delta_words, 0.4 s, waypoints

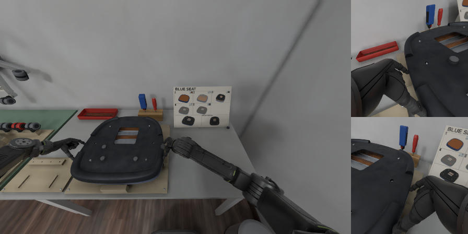R -59 559 359, -49 87 -4, -1 4 100, 58, tips 12 -12 103, 14 81 106, 6 36 62, -8 34 55, -17 33 50. L -522 559 351, 49 87 -4, 1 -5 -100, 59, tips 12 12 103, 13 -82 105, 5 -37 63, -9 -34 56, -18 -33 50. Base. Head 0 42. Camera 1444, 0 67 74, 100 0 0

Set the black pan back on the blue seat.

R left 7 down 9 near 2 ccw 1 tipleft 1 close 14t502501501i510495501m500500500r500500500l500500500 L right 7 down 7 cw 2 tipright 1 close 15t501498501i511507502m500500500l500500500 B500500500
